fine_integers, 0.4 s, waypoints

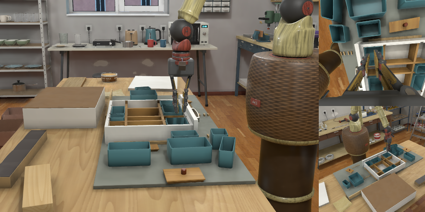R 552 12 141, 0 0 -100, 94 -35 0, 15. Base. Camera 1141 1200 509, -38 -89 -27, -92 39 0
55226,1239,14102,-25773,-17899,-54,1524,0,0,0

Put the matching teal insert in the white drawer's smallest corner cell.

44698,12662,12242,-26239,-17129,-77,1594,10,6,-1
